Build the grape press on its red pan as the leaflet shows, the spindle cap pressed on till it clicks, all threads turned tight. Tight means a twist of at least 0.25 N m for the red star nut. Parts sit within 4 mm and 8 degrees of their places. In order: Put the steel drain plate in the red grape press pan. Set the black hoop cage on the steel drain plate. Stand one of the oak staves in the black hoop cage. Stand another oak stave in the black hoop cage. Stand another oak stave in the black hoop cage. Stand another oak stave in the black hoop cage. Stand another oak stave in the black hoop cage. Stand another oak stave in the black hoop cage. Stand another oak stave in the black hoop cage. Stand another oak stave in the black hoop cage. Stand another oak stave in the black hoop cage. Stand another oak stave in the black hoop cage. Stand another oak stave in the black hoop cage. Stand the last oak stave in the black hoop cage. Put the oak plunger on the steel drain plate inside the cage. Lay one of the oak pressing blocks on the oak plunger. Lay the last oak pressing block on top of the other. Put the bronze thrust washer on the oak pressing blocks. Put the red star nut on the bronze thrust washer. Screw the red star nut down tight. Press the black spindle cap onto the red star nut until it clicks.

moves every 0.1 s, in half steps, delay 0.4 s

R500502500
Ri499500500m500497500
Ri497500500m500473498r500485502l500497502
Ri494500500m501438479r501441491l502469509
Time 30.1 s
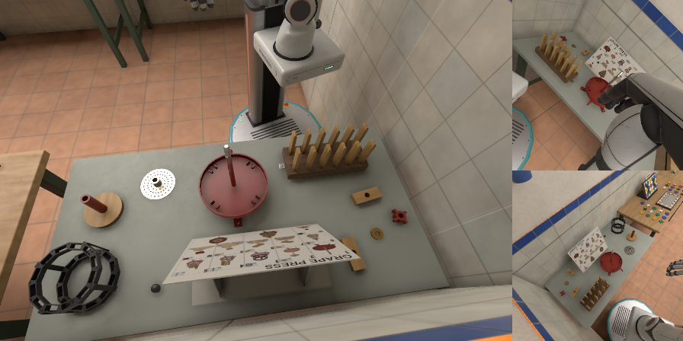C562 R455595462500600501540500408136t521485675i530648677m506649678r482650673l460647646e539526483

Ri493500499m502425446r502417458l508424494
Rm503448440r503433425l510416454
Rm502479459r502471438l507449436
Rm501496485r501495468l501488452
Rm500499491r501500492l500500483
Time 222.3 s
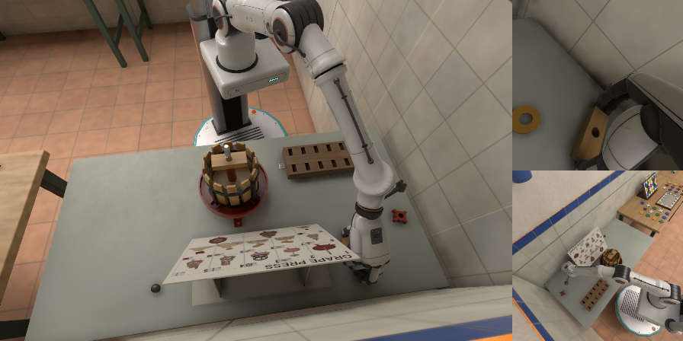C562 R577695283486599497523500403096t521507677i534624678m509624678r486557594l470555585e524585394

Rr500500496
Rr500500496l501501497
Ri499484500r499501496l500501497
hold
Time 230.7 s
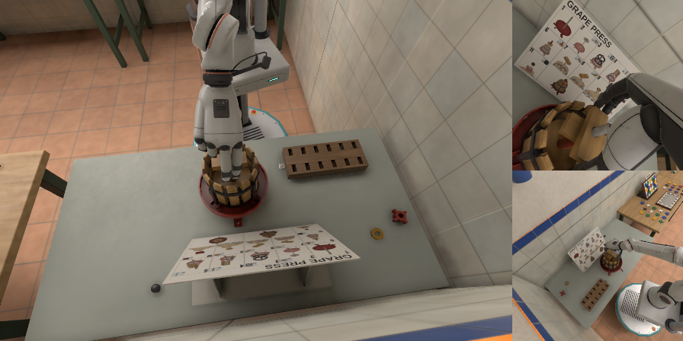C562 R480639338487599499514501401109t521501677i534631678m509631678r486559582l469558574e479527462

R500476500r500500502l500500502
Rr500500502l500501502
hold
Rl500501502
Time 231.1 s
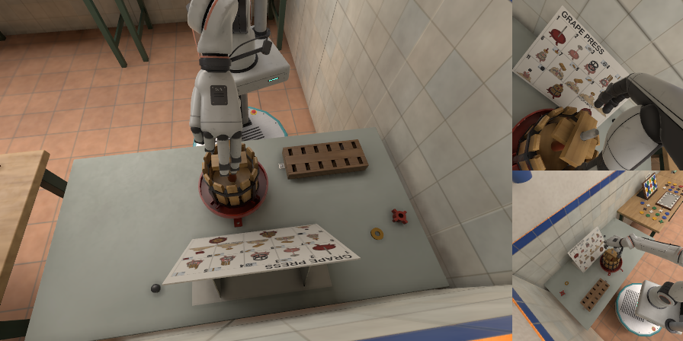C562 R480627338487599499514501401113t521499677i534633678m509633678r486557592l470554581e479526467

hold
Rt500499500i499502500m499497499
Rt500495500i496506500m498475493
Rt501490500i492511500m498441467
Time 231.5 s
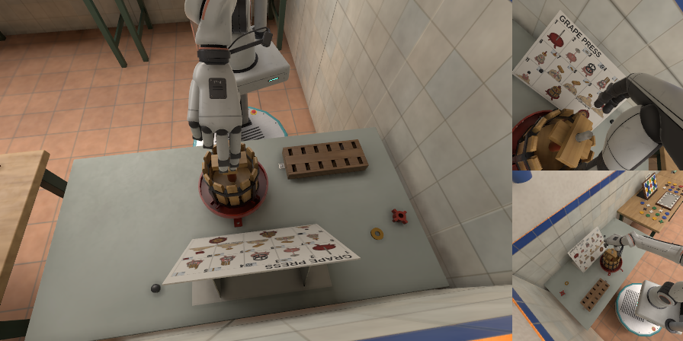C562 R480625338487599499514501401113t521499677i534633678m509633678r486557594l470555584e479526467

Rt501488499i491509499m500438445
Rt500491498i492507498m502462442
Rm502488469
Rm501496489
Rm500500494
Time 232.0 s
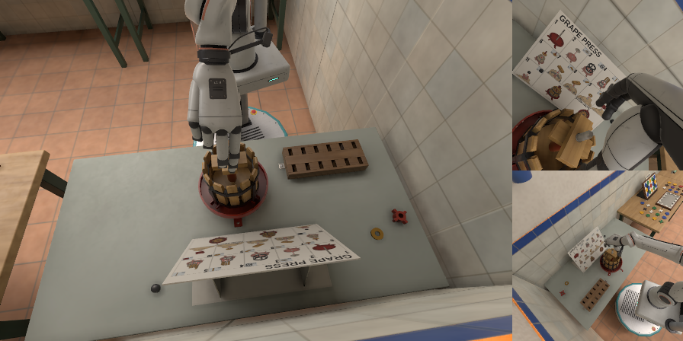C562 R480625338487599500514501401103t521490677i527644678m507585655r486557594l470556585e479526467

Rt500503501i500499500
R512508497500498498500t500512502i500493502
R533520490500496498500t500517502i500489501m500500499
R557534483500492498500t500514500i500492499
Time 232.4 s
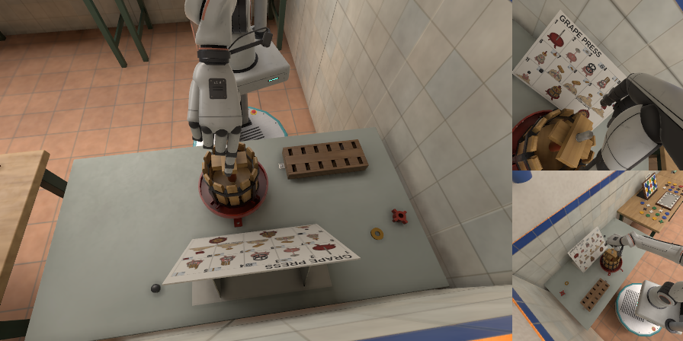C562 R480625338487599500514501401098t521484675i521647677m509561611r486557594l470556585e479526467

R575544477500490498500t500509500i500493499
R587550474500490496500t500510499i500492499
R589552472500488494500t500512500i500488500
R591552470500488494500t500511500i500488500
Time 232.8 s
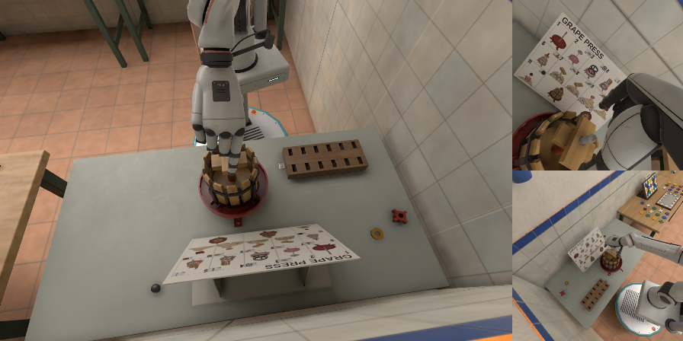C562 R485628336488599499516501401078t521499677i521635679m509562606r486557594l470556585e479526463

R591552472498488494500t500510499i500488499
R591552472498488494500t500510494i500488492
R591552472498488494500t500510488i500488485
R591552470500488494500t501508486i502489481
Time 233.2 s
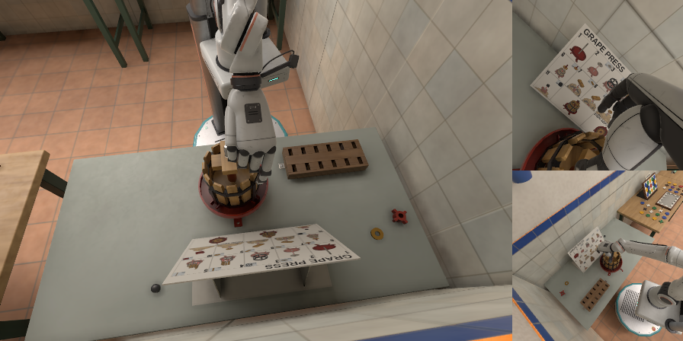C562 R504638330490599500524502403059t521512677i521623678m509562606r486557594l470556585e482528450

R591552472500488494500t500503492i501497491
R589552472498488492500t501505490i501498494
R591552472498488492500t501505493i500498498
R591552470498488494500t501503495i500499498
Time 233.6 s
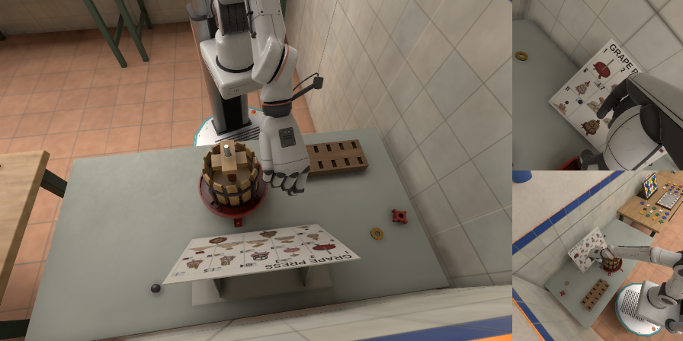C562 R524649324492600500533502406036t522526667i522605666m509562606r486557594l470556585e488532436

R591550470500490494500t501500499
R589550472500490494500t501499499
R591550472498488494500t500500499
R591552470498488494500
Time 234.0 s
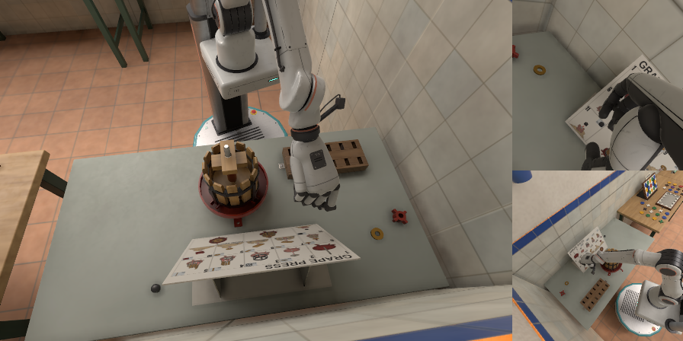C562 R544660317496600500541502409027t523533656i523600657m509562606r486557594l470556585e497539423

R591550470498488494500
R591552470500488492500
R591550470500488492500
R589550470500488494500
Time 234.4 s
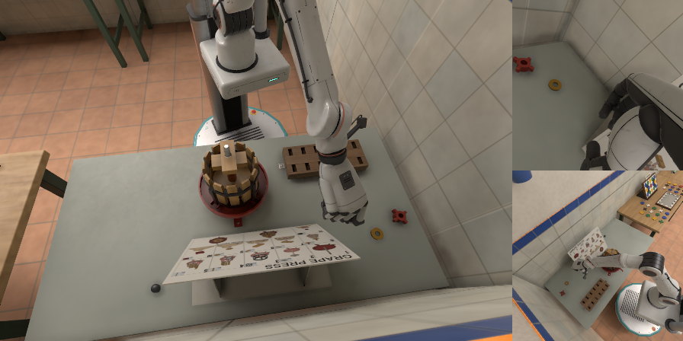C562 R563671311498600502549502413028t524532654i523601657m509562606r486557594l470556585e507550411

R591550472498490494500
R579544476498490494500
R563534479498492494500
R539520486498496494500
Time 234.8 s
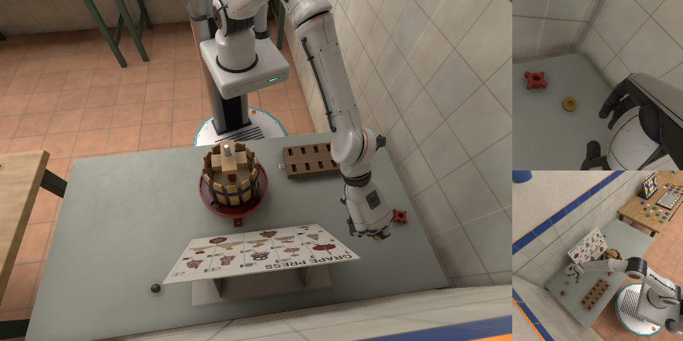C562 R583682304500600504557503418028t523532654i523601657m509562606r486557594l470556585e517566401

R516508495
hold
hold
hold
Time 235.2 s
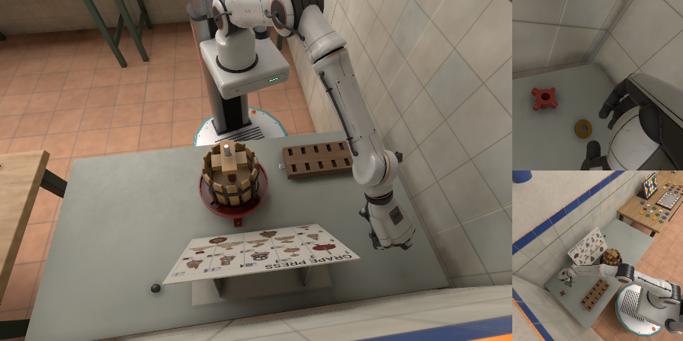C562 R599691299502600505562502422028t523532654i523601657m509562606r486557594l470556585e523580396

hold
hold
hold
hold
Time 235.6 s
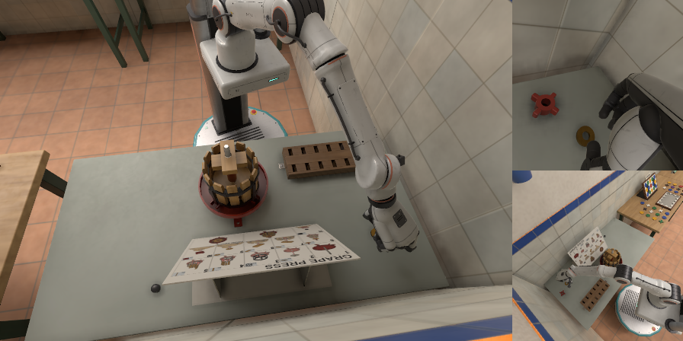C562 R600691299504600504563501422028t523532654i523601657m509562606r486557594l470556585e523580396

R504520502
R506540504500498500500
R504554506
R502548502
R500532502
hold
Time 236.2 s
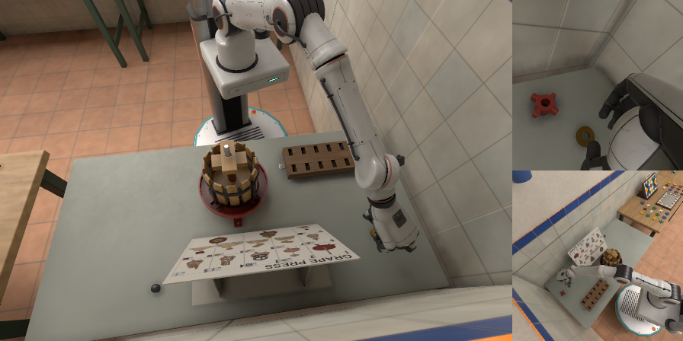C562 R600694299504600504563501422028t523532654i523601657m509562606r486557594l470556585e524583396

hold
R498498500t500505500i500498500
R498494500t501510500i501492500
Rt501513500i501489500
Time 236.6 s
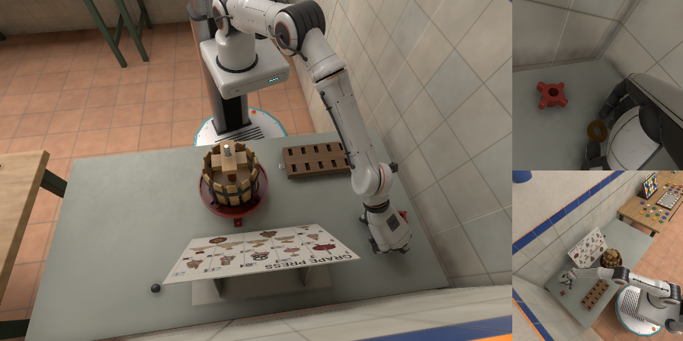C562 R601702299504600504563501423027t523532654i523601656m509562606r486557594l470556585e525587394

Ri501489500
Rt499495500i500496500
Rt500497498i501498498m500500499r500500499l501500499
Rt500501497i501497497m500500496r500500496l501500496
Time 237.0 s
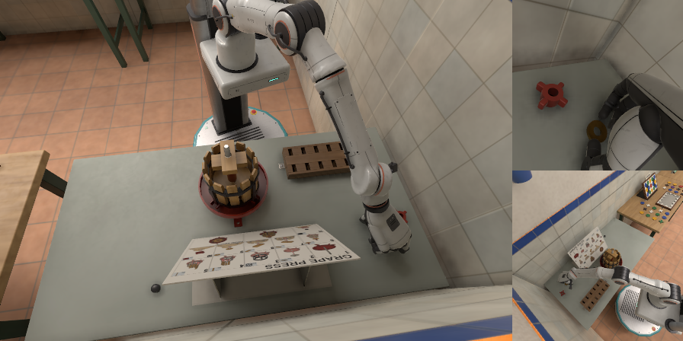C562 R601701299504600504563501422018t524539655i524595656m509562606r486557594l470556585e525586395

Rt501508498i501493498m500499495r500500496
Ri501493498m500500495r500500496l501501496
Rm500500495r500500496l501501496
Rm500500496r500500496
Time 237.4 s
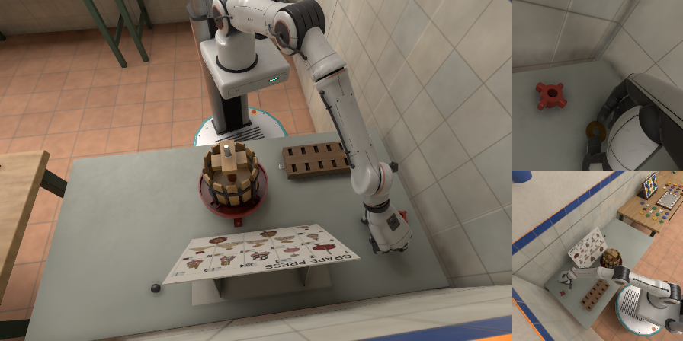C562 R601701299504600504563501422017t524539654i525591656m509562605r486557593l470556584e525586395

Rm500500496r500501496l500501497
Rm500500496r499501496l500501497
Rm500500496r499501496l500501497
Rm500500496r499501496l500501497
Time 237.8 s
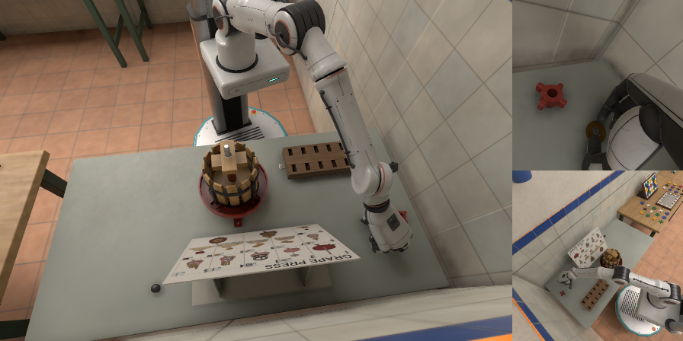C562 R601701299504600504563501422016t524539655i525591657m509561598r486557588l471557578e525586395

R498498502
R496480502m500502498r500502498l500501498
R488460503
R464444506498496500500
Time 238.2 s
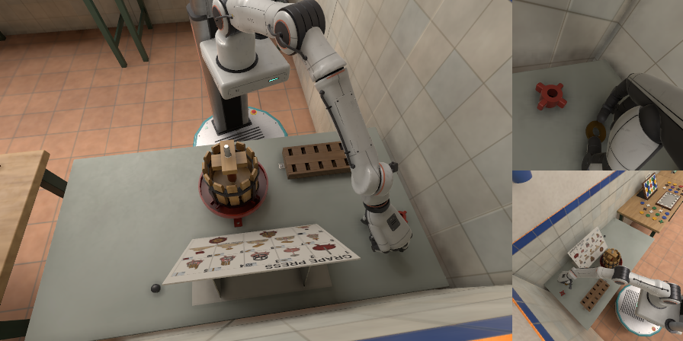C562 R601701299504600504563501422016t524539655i525591657m509561593r486558583l470558575e525586395

R437438511500492500500m500501499r499502499
R417436514502490500500
R409440516502490500500
R403442518502490500500
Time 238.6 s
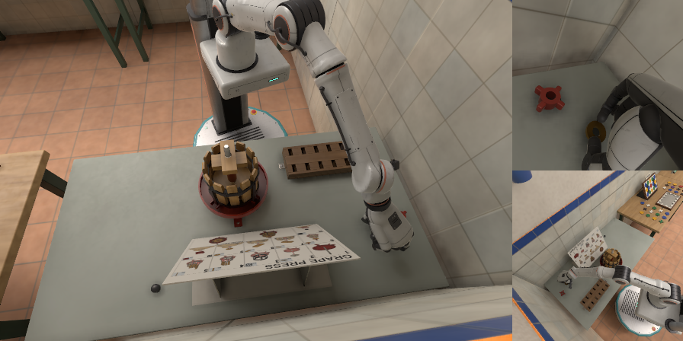C562 R599695300504600503563500423017t524539655i525591656m509563590r486559580l469559572e522579396

R403442518502488500500
R401444517502488500500
R401444519504488500500
R401446519504488502500
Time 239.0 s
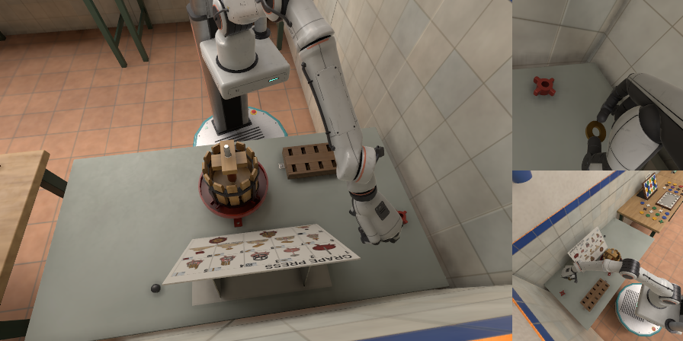C562 R584684302504600503568499427017t524539655i525591656m509564589r485561580l469559572e514567399

R401446517504488502500
R403446518504488502500
R401446517504488500500
R401446519504490500500
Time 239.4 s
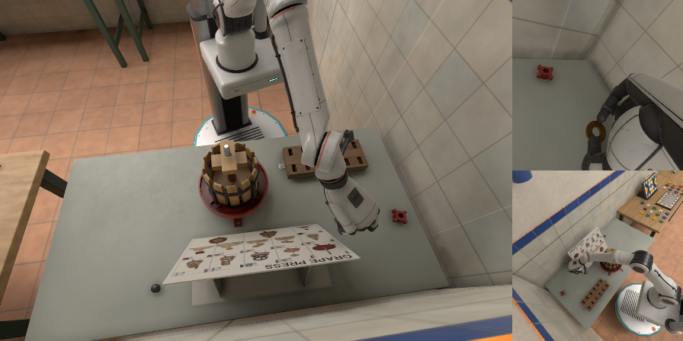C562 R561670307504600503575499433017t524539655i525591656m509564589r485561580l469559572e499551407

R401446519502490502500
R405446522502488502500
R405446522504488502500
R403446525504488502500
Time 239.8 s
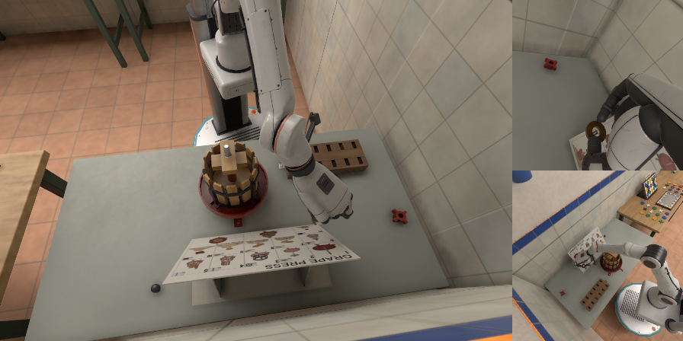C562 R540658311504600503580499440017t524539655i525591656m509564589r485561580l469559572e489544413

R403444527504488502500
R407446530504488500500
R408446534504488500500
R410446542504488502500
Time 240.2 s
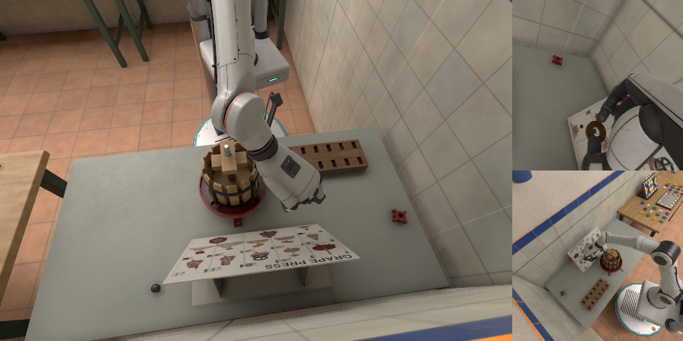C562 R519646315503600503584499446017t524539655i525591656m509564589r485561580l469559572e481538421

R414446548504488502500
R421450554504488502500
R427458559504490502500
R446480548504492500500
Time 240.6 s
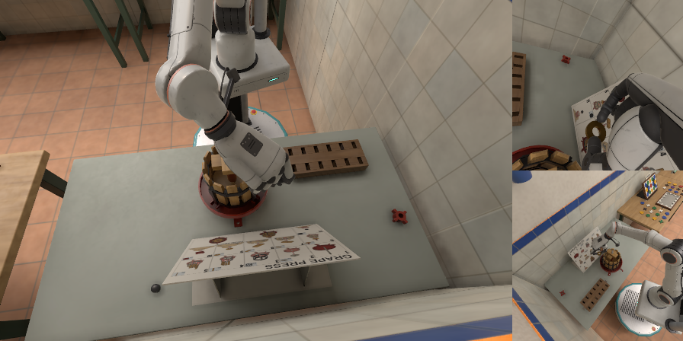C562 R499634323503600504589499454017t524539655i525591656m509564589r485561580l469559572e475535428

R464500532504494500500
R483510517
hold
hold
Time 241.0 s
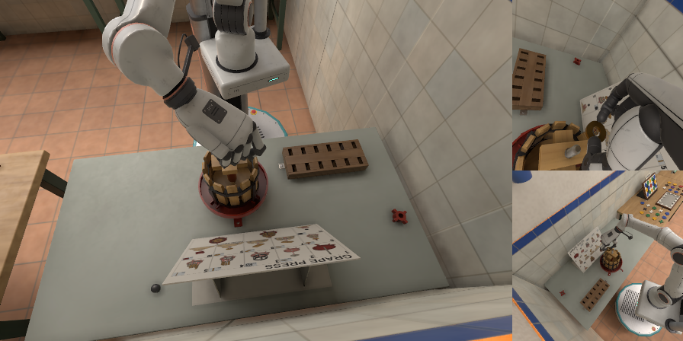C562 R483624334502600503592500461017t524539655i525591656m509564589r485561580l469559572e472531437

R500500500
R500502502
R500514504502500500500
R500524506504500500500
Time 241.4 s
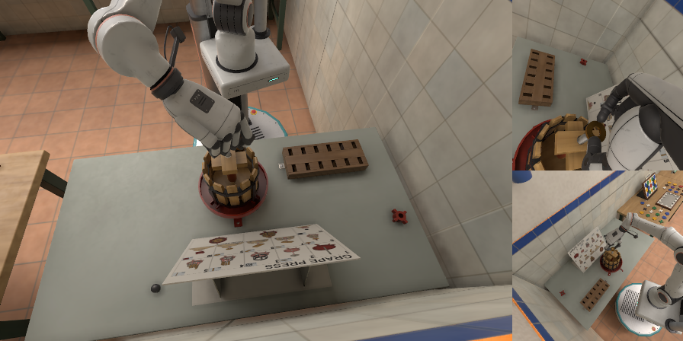C562 R480625337502600505593500462017t524539655i525591656m509564589r485561580l469559572e472531437

R500526504
R500522502
R500520502
R500520502
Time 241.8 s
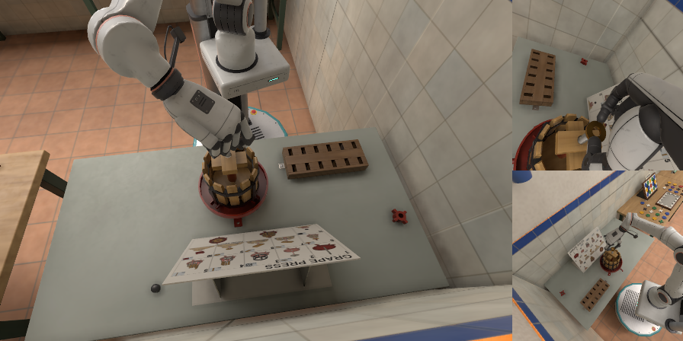C562 R480626338502600506593501462017t524539655i525591656m509564589r485561580l469559572e471532436

hold
R500504500
hold
hold
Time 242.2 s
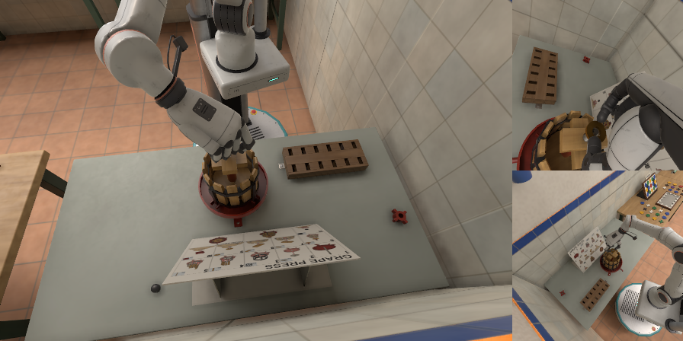C562 R480631338502600507593501462017t524539655i525591656m509564589r485561580l469559572e471532435

hold
hold
R502502502
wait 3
R500518500
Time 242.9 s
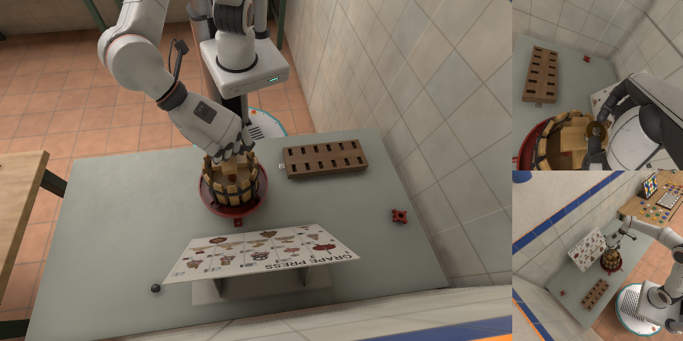C562 R480632338501600507593501462017t524539655i525591656m509564589r485561580l469559572e471532435

R500534500
R500538502
R500530502
R500516502
R500506500
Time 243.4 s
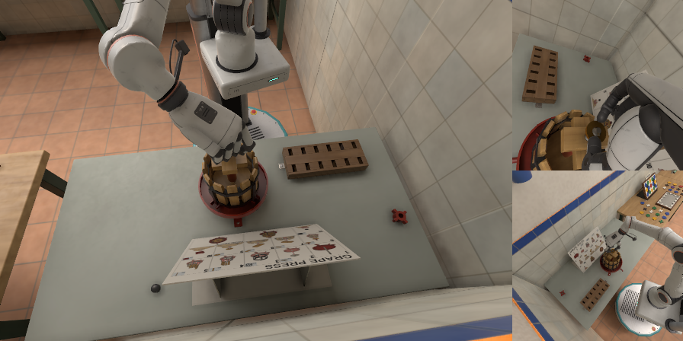C562 R480634338501600507593501462017t524539655i525591656m509564589r485561580l469559572e471533433

hold
hold
R500502502t500505498i501495498
R500504502t500502499i500498499
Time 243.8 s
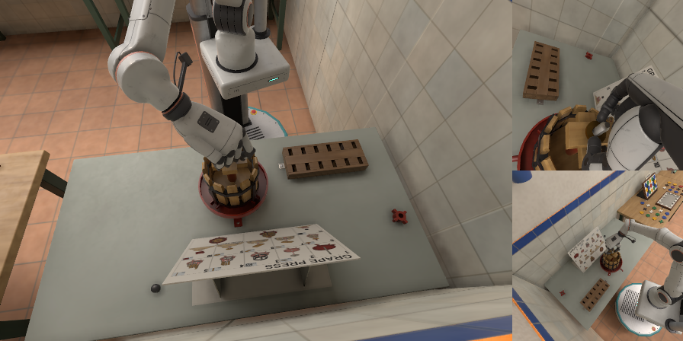C562 R480639338502600507593501462017t524539655i525591656m509564589r485561580l469559572e470533432

Rt500499500i500501500
Rt500498500
Rt500497500i500503500
Rt499495500i499507500m500499505r500498503l500499502
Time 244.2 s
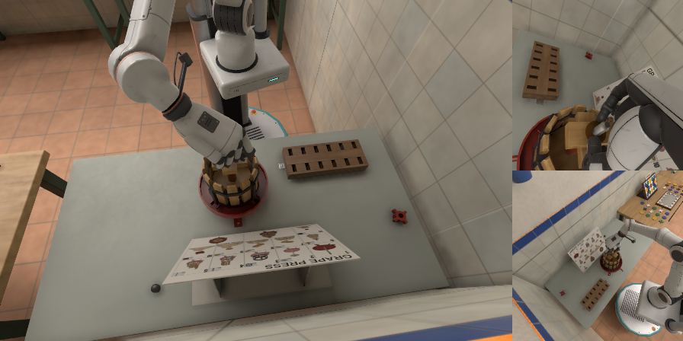C562 R480639338502600507593501462017t524539655i525591657m509564589r485561580l469559572e470533432

R500500500t500501500i499501500m500498510r501495505l501497508
R500482500t500497500i499505500m500497511r500498508l501498505
R500458500t498493506i498508506m500500508r500499505l502497505
R508432500t495488514i498513514m500500506r500500503l501498504
R520418499500498500500t497491514r500500503
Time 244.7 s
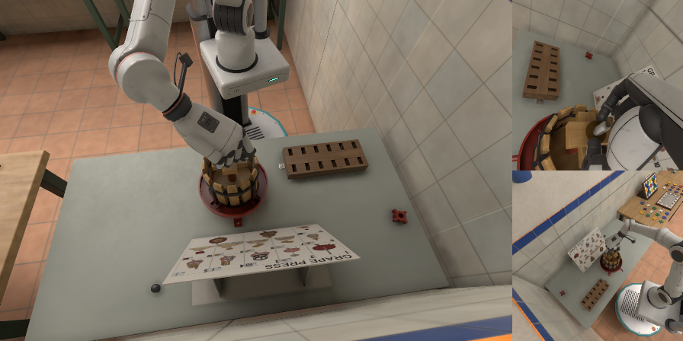C562 R480640338502600507593501462023t524535655i524596656m509563592r486559581l469559574e470533432

R544430492t497497508i499504507r500500503l500500503
R571460489500496500500t499498502m500500501r500500503
R589496486t500499500r500500503l500501502
R599522485500496500500t502500499r500500503
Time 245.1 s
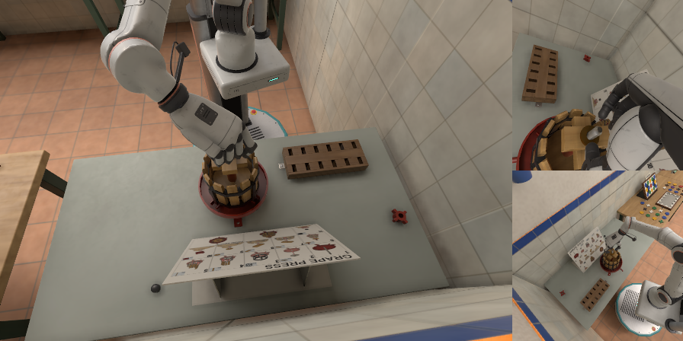C562 R481629338502600507593501462037t520526666i522608668m509562604r486557588l470555581e472531437

R599542485498496500500t502500500
R597550484496496498500
R595556486496496498500
R595556486498496498500
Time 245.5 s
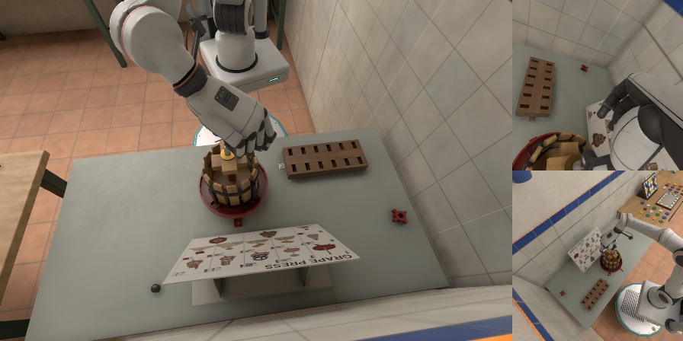C562 R497622335501600507594502465041t520524670i521609672m509561605r486557592l469555584e476532436

R595556486496496498500
R595556484496496498500
R595558486496496498500
R593558484496496498500
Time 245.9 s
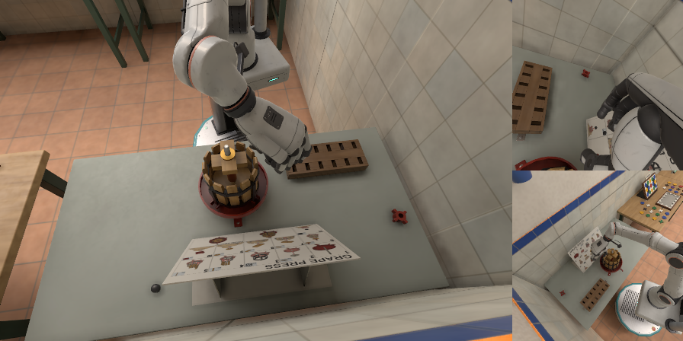C562 R518632332500600506595502468040t521524670i521609672m509562605r486557594l469556584e481534429

R593556484
R593556486496498498500
R593556486496496498500
R595558484496496498500
